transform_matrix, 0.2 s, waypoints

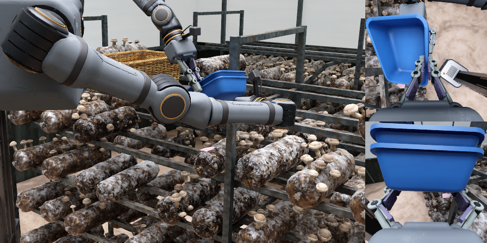R 506 173 1246, -52 85 -4, 85 52 -10, 106. L 446 171 1290, 39 -47 -79, -81 -59 -4, 4. Camera 227 -1112 1539, 13 96 -26, 99 -13 1
right matrix: 0.062 0.849 -0.524 0.506 0.083 0.519 0.851 0.173 0.995 -0.096 -0.039 1.246; gripper: 0.106
left matrix: 0.448 -0.805 0.387 0.446 -0.656 -0.591 -0.469 0.171 0.607 -0.044 -0.794 1.290; gripper: 0.004

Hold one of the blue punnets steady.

right matrix: 0.062 0.849 -0.524 0.506 0.082 0.519 0.851 0.172 0.995 -0.096 -0.038 1.246
left matrix: 0.448 -0.806 0.388 0.446 -0.657 -0.591 -0.468 0.170 0.606 -0.045 -0.794 1.290; gripper: 0.000
